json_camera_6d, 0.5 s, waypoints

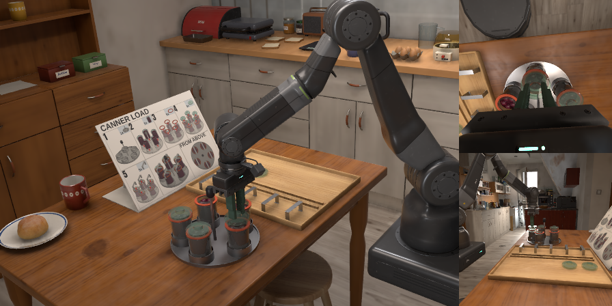R 19 151 1283, 8 91 40, -65 35 -68, 23. Base. Camera 1536, -8 -91 -40
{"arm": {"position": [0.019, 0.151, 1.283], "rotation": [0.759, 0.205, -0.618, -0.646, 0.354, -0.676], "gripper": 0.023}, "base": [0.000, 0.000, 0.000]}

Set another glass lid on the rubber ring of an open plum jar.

{"arm": {"position": [0.020, 0.163, 1.288], "rotation": [0.759, 0.205, -0.618, -0.646, 0.353, -0.677], "gripper": 0.000}, "base": [0.000, 0.000, 0.000]}
